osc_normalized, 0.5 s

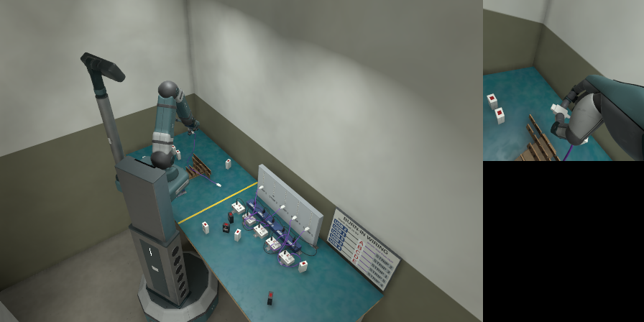R 540 178 298, 0 25 -97, 100 -1 0, 5, tips 18 31 108, 19 57 110, 6 45 63. Base. Camera -910 -988 1617, 67 37 -65, 49 -87 1

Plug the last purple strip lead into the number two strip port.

[-0.170, -0.263, 0.313, -0.017, 0.078, -0.111, 1.00, 0.000, 0.000, 0.000, 0.000, 0.000, 0.000, 0.000, 0.000, 0.000, 0.000, 0.000, 0.000]
